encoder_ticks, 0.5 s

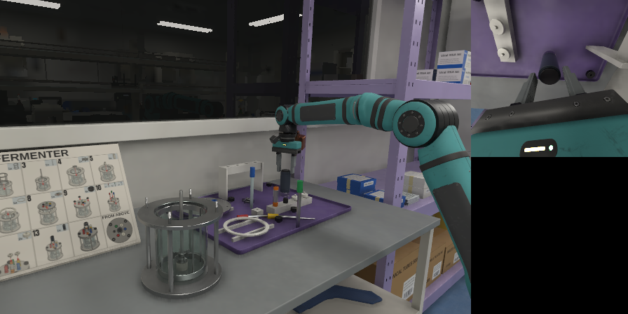R joints 9 26 70 0 84 63, 904 -132 916, 0 0 -100, 95 31 0, 50. Base. Camera 18 842 1212, 77 -61 -19, -62 -78 2
2150,2341,2846,2048,3003,2765,50,0,0,2048

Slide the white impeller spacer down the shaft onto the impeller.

2070,2279,2907,1905,2810,2485,40,0,0,2048
